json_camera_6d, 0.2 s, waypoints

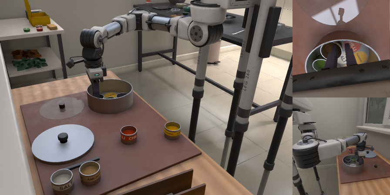R -201 -14 1027, -1 88 48, -35 -45 82, 19. Base. Camera 534, 1 -88 -48
{"arm": {"position": [-0.201, -0.014, 1.027], "rotation": [-0.936, 0.156, -0.316, -0.352, -0.450, 0.821], "gripper": 0.019}, "base": [0.000, 0.000, 0.000]}

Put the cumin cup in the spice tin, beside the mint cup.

{"arm": {"position": [-0.201, -0.014, 1.027], "rotation": [-0.936, 0.158, -0.315, -0.353, -0.450, 0.821], "gripper": 0.022}, "base": [0.000, 0.000, 0.000]}
